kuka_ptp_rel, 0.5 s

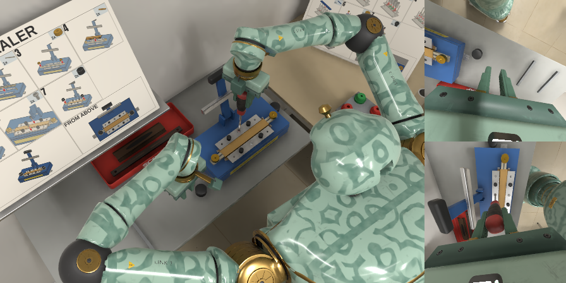R joints 124 14 -91 90 -106 116 107, 466 -19 231, 0 0 -100, -93 -36 0, 29. L joints 140 57 -120 136 -101 95 -121, 359 231 142, 0 0 -100, -28 96 0, 19. Torso joints 266. Base. Camera 1 392 1096, 41 -27 -87, -55 -83 1

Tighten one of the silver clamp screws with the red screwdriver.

R: PTP_REL {A1 -2.12, A2 -0.01, A3 2.81, A4 0.27, A5 -3.90, A6 3.08, A7 32.19}
R: GRIP(0.4)
